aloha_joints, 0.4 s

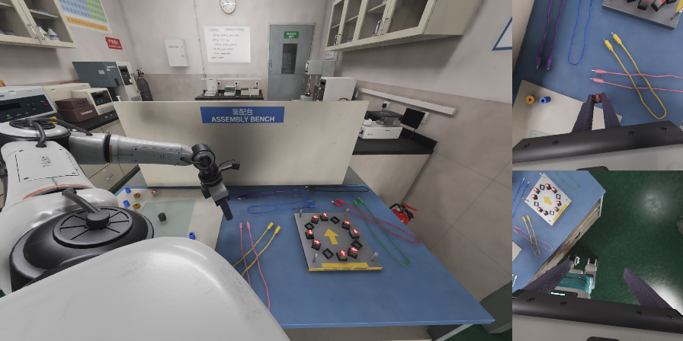R joints 150 32 -101 85 -39 115 -120, 335 -163 524, 0 0 -100, 0 -100 0, 128. L joints 66 110 -84 119 -90 60 0, 307 503 97, 20 -4 -98, -15 -99 1, 19. Torso joints 403. Base. Head 54 32. Camera 123 73 574, 50 68 -53, 81 -59 0
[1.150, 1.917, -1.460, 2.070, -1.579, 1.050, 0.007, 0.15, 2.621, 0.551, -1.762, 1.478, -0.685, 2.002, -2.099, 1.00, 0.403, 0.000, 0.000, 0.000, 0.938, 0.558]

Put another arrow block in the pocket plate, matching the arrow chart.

[1.143, 1.589, -1.344, 2.066, -1.728, 1.191, 0.364, 0.00, 2.621, 0.552, -1.762, 1.480, -0.685, 2.002, -2.099, 1.00, 0.403, 0.000, 0.000, 0.000, 0.937, 0.558]
